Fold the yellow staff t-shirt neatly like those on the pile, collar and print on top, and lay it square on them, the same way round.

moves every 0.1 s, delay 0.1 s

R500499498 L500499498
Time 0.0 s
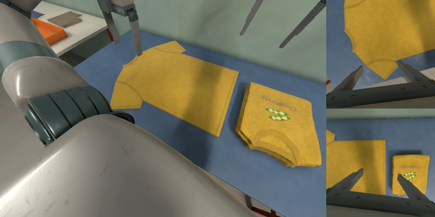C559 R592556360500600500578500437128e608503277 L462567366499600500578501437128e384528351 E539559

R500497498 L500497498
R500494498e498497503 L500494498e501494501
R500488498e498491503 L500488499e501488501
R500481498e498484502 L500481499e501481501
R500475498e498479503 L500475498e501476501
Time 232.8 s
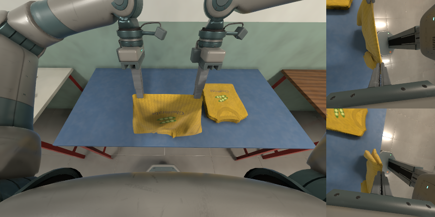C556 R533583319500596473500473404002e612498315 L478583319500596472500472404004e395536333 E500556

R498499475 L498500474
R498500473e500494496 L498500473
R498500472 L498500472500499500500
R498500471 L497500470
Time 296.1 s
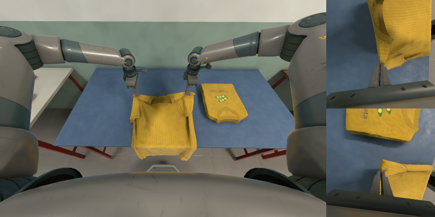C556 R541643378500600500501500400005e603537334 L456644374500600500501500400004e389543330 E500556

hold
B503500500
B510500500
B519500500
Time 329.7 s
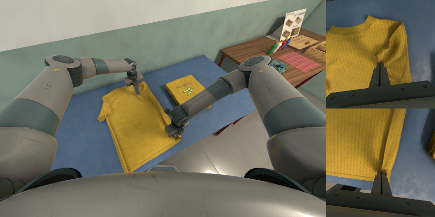C556 R518673312500600500586500552002e589569338 L447673402500600501590499545002e406567336 E500556

R487500491 L485500485500494500500e484498494
R487501490 L485501485500494500500
R487501490 L485501485500495500500
R487502490 L485502485500495500500
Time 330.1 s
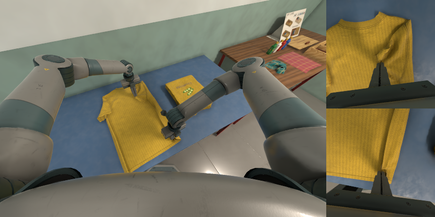C556 R514673309500600500586500552002e584571339 L442673398501600500586499550002e399565334 E500556

R487502491 L486503486500495500500
R488503492 L487503486500495500500
R490502493 L489503488500495500500
R492502494 L490503489500496500500
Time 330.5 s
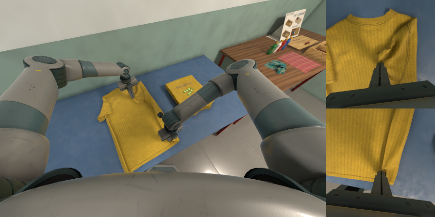C556 R509674306500600500586500552002e579573340 L437674394501600501583499555002e394565332 E500556

R494501495 L492502492500497500500
R495501496 L495501494500498500500
R497501497 L497500496
hold
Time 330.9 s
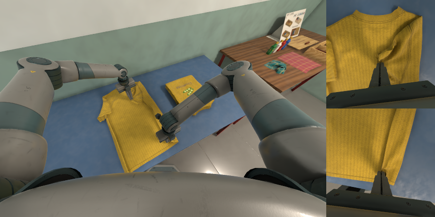C556 R507675305500600500586500552002e576575340 L435675391501600501581499558002e390565330 E500556

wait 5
R501499499
L502498499
hold
hold
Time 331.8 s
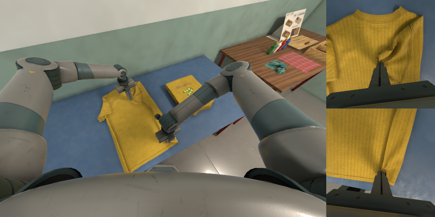C556 R507675305500600500586500552002e576575340 L434675391501600500581499559002e390565330 E500556

hold
L500499499
hold
R502498499 L500497499
R503497499 L501495499
R504495500 L501492499
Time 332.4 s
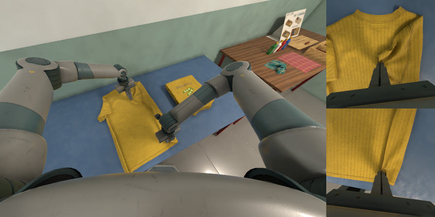C556 R507675305500600500586500552002e576575340 L434675391501600500581499559002e390565330 E500556

R505492500 L501490499
R506490501 L500487499500499501500
R507488502 L500485499
R507486502500499500500 L500483499e501490502
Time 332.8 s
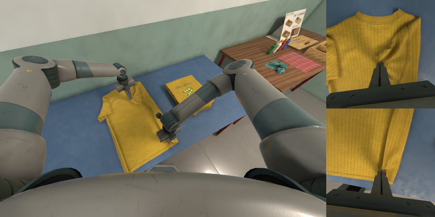C556 R508673305500600500586500552002e578574340 L434672391501600501581499559002e389563330 E500556

R508485502 L500482499e501488502
R508484501 L500481499e500491502
R507485501 L501482499e500492501
R506487500 L501484499499499500500
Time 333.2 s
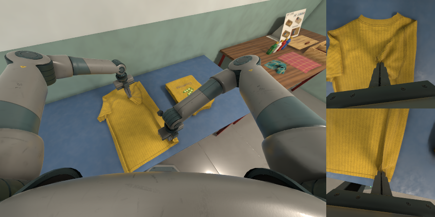C556 R510668306500600500585500553002e580569340 L434666391500600501581500559002e388559330 E500556

R505488500 L501486499
R504491500 L500489499
R503493500 L500491499
R502495500
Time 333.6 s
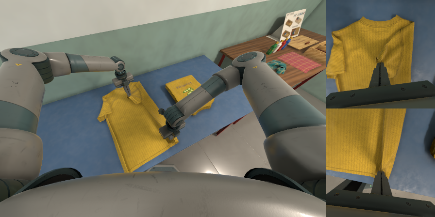C556 R512665306500600500585500553002e582566341 L434663391500600500580500560002e388557329 E500556

hold
hold
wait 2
R500501498 L500501499
R499502498 L500503499
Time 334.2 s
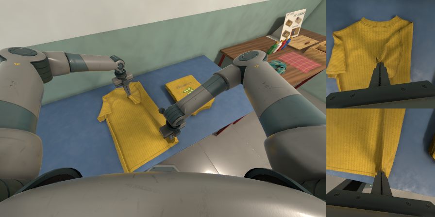C556 R512664307500600500585500553002e583565341 L434662391500600500580500560002e387556329 E500556

R498505497 L499507498
R497506497 L499509498
R496509496 L498512497501501500500
R495510495 L497515497
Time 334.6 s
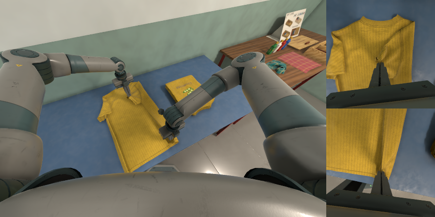C556 R511665306500600500585500553002e582567341 L433664391500600500580500560002e388558329 E500556

R495511495 L497515497
R495509496e493507500 L497513497
R496507496e494505500 L498510498
R497505497e496504500 L499507498
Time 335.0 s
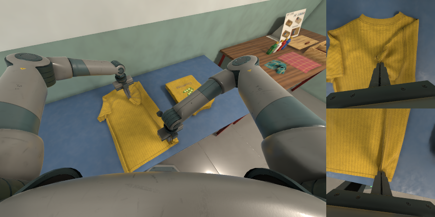C556 R509669305500600500585500553002e579570340 L432669390500600500581500559002e387561329 E500556

Re499502500 L500504498
hold
R501500499
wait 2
R501500499501501500522 L500499499500500501522
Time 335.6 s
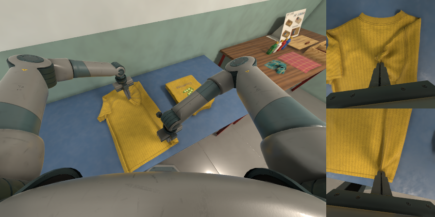C556 R509670305500600500585500553002e578571341 L432671390500600500581500559002e387562329 E500556

hold
hold
hold
hold
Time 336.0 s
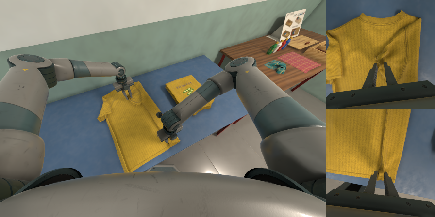C556 R509670304500600501585500552024e578571341 L432671390499600500581500559024e388562329 E500556

R500499499
hold
hold
R501499499
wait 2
R500497498 L500496498
R499495498500500501503 L499494497
R497491497 L498490496
R495489496 L496487496500500499504
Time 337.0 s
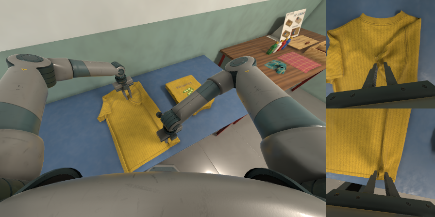C556 R508669304500600501586500552027e578571341 L432670389499600500581500559024e387562329 E500556

R494485494499499500500 L495483495e493489497
R492483493 L494480494500500499505
R492483494 L494480494
R493484495500500500503 L494482494
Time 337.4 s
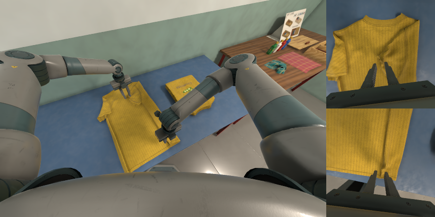C556 R506664303500600500585500552027e576568341 L430665388500600500581499559029e384558327 E500556

R495488495 L496486496
R497491496 L498489497
R498494497 L499493497
hold
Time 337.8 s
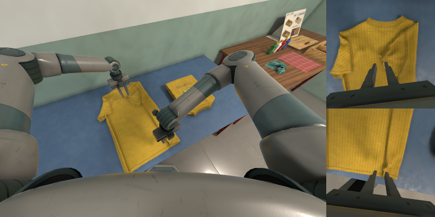C556 R504661302500600500585500552030e573566342 L428661387501600500581499559029e382555326 E500556

hold
R501499499
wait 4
R502501499 L500499500
R503503500 L499500502
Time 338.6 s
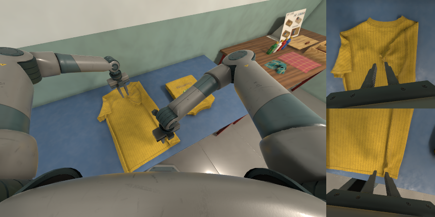C556 R504660302500600500585500552030e573565342 L428660387500600500581500559029e381554326 E500556

R505505500 L497502503500501500500
R507507501 L496504504500502500503
R508509501 L495507505500503500500
R509512502 L494509507500503501500
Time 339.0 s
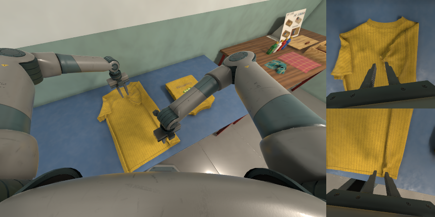C556 R505662302500600500585500552030e574566342 L427661388501600500581500558032e382555326 E500556

R508514502 L494511507500503501500
R508515501500500500503 L494513507500504501500
R506516501 L495515505500504500500
R504517500 L496516504500504500500
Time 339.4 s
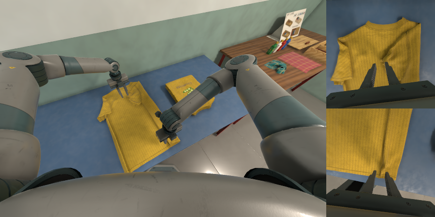C556 R508667303500600500585500552033e577569341 L425666391500600500584500555032e383558327 E500556

R503517499 L497516502
R502516498 L499516502
R502514498e499508498 L499515500
R501512498 L500513500
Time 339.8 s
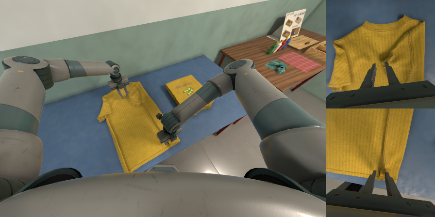C556 R509672303500600500585500552033e578573340 L424671392500600499585500553032e385562327 E500556

R501509498 L500510500
R501507498 L501508499e507505503
L501505499
hold
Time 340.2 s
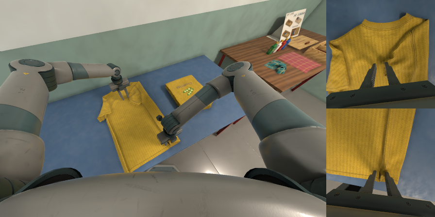C556 R509676303500600500585500552033e577576340 L424675392500600499585500553032e386565327 E500556

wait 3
R500500499 L501499499
R500501499 L501500499
L501501499
R501502499 L501502499
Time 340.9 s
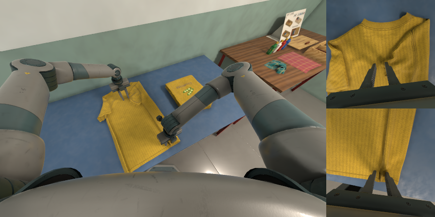C556 R509676303500600500585500552033e577576339 L424676392500600499585500553032e387565328 E500556

hold
R501502499 L500501499
R501502499 L500501499
R501502499
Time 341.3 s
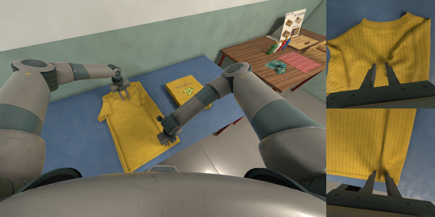C556 R509677303500600500585500552033e577577339 L424677392500600499585500553032e387566328 E500556

hold
R501501500500500500497
hold
R500501499
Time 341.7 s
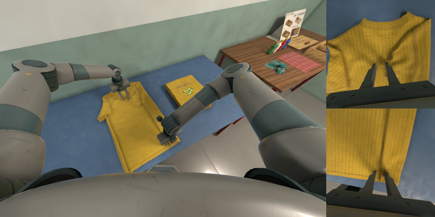C556 R509677303500600500585500552030e577577339 L424677392500600500585500553032e387566328 E500556

hold
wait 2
R500501499500500500503
hold
hold
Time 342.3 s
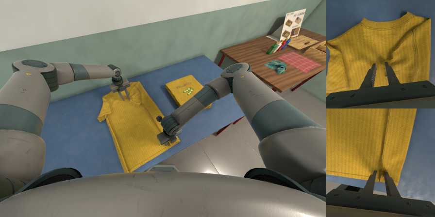C556 R509677303500600500585500552033e577577340 L423677393500600500585500553032e387566328 E500556

R501501499500500501497
hold
hold
hold
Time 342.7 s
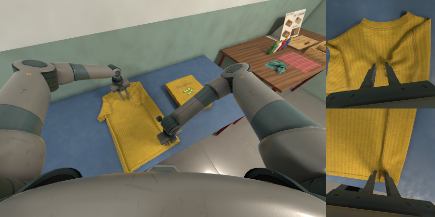C556 R509677303500600500585500552030e577577339 L424677393500600500585500553032e387566328 E500556

R502501500500500500493 L502500500501500501495
R503501501500500500490 L503500500501500501489
R503501501 L504499501
R504501501500500500493 L504499501500500500494
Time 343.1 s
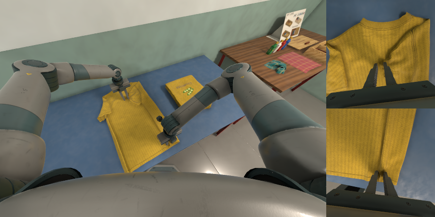C556 R509677303500600500585500552020e577577339 L424677393500600500585500553021e387566328 E500556

R504501501 L505499501
R504501501500500500495 L505500501499500500492
R505501502 L505500501500500500492
R505501502500500501495 L504500501500500500495
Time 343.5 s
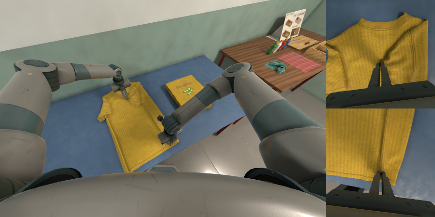C556 R510677304500600500585500552008e578576339 L425677393500600500585500553005e388566329 E500556

R505501502 L504500501
hold
L503500500
hold
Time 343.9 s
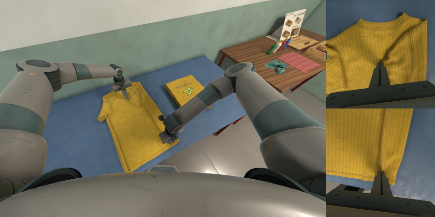C556 R511677304500600500585500552002e580576339 L426677394500600500585500553002e389567329 E500556

hold
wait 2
R501500499 L501498499
R501498499 L500496499
R500497499 L499493498
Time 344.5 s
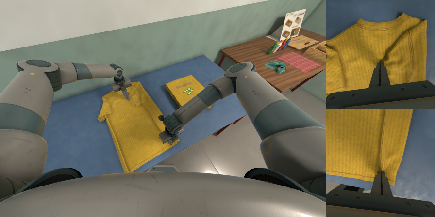C556 R511677304500600500585500552002e580576339 L426677394500600500585500553002e389567329 E500556

R499495498 L498490497
R497494498500500499500 L497489496500501501500
R497493497 L495489495499501502500
R496495497500500501500 L493492494498500503500
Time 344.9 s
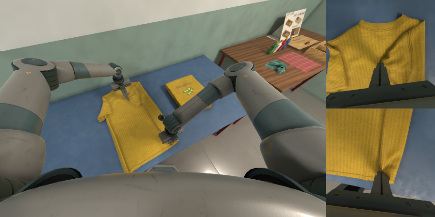C556 R510676304500600500585500552002e580575339 L425674393500600500585500552002e388565328 E500556

R497496497499500503500 L491494493497500505500
R497498496497500505500 L490495492497500506500
R497498496496500506500 L490496492497500506500
R497499496496500506500 L490497491497500506500
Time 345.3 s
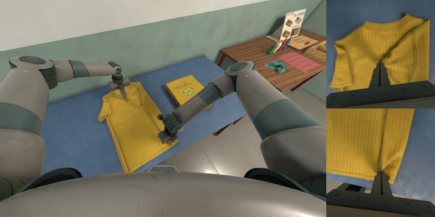C556 R509675303497600498585503552002e580575339 L422673391495600497585506552002e388563329 E500556

R497499496496500506500 L489499492497500505500
R497500497497500506500 L489501492497500505500
R497501497497500506500 L490504493497500505500
R497502497498500505500 L492505493497500504500
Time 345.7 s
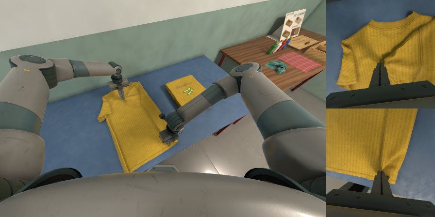C556 R508675302491599494585511552002e585576338 L418673389489599494585512552002e388563329 E500556

R498502497498500504500 L494505494498500504500
R498501497498500503500 L496504496
R499501498 L497503497499500502500
hold
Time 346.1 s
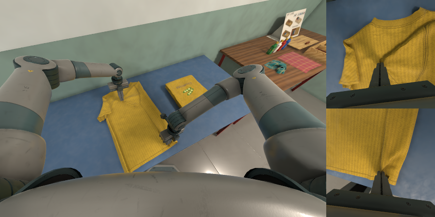C556 R507676302486599492584516552002e588577337 L416675388485599491584517551002e389564329 E500556

L499500498
hold
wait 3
R500499499500500501511 L500499499500500500512
hold
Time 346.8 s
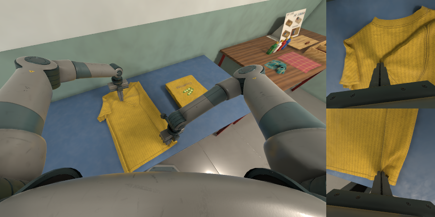C556 R507676302486599491584517552002e588577337 L416675388485598491584518551002e389564330 E500556

hold
R501500499500500500500 L501499499
hold
hold
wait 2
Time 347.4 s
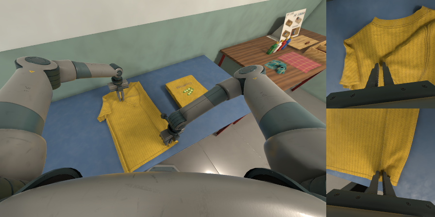C556 R507676302486599491584517552013e589577337 L416675388485598491584518551014e390564330 E500556

R499497498501500500503 L500497498501500500500e501498501
R498495498501500499505 L499495497501500499505e498494499
R496492497 L497492496502500498500e493493497
R495489496501500498500 L495489496502500497500
R494486495502500497500 L494486495502500497500
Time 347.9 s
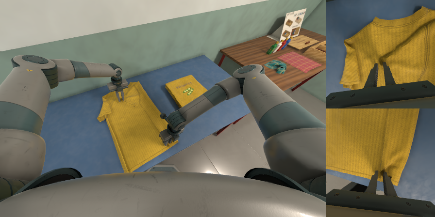C556 R506675301486599492584516552018e587577337 L415674387486599492584516552019e388563329 E500556

R494484495503500496503 L494484495503500496503
R493481495503500495500 L495481494503500495500
R494480496504500494500 L495480494504500494500
R494479497504500494500 L496479494503500494500
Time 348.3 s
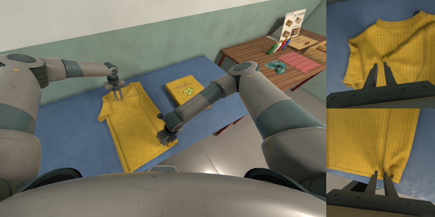C556 R504671300490599494585512552021e582575339 L413670386490599495585511552022e382560326 E500556

R495480497504500494500 L496480494503500494500
R496482498503500495500 L498482496503500495500
R498485498502500496503 L499484497503500496503
R499488499502500497500 L500487497502500497500
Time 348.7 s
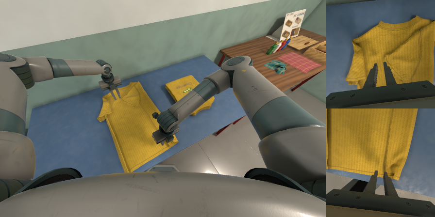C556 R502664300497600498585504552021e573570342 L412664384497600498585504552022e375556321 E500556

R500491499502500497500 L500490497501500498500
hold
hold
R501499498500500500500 L501498499
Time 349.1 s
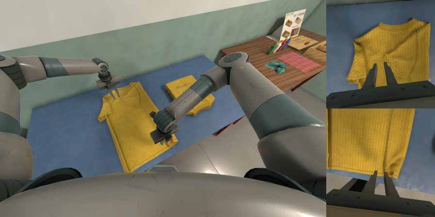C556 R502661300500600500585500552024e569567342 L412661384499600500585500552025e372555318 E500556

hold
hold
R501499499
hold
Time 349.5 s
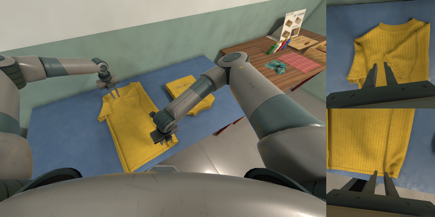C556 R502661299500600500585500552024e569567342 L412661384500600500585500552025e372555318 E500556

hold
R504499500
R508500501
R514501503
R518502505500500500497
R522503506e524494498
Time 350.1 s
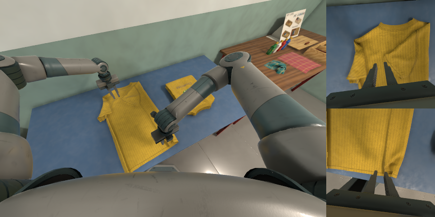C556 R503661300500600500585500552024e571567342 L412661384500600500585500552025e372555318 E500556

R524505506
R524508506
R523511505
R519515504
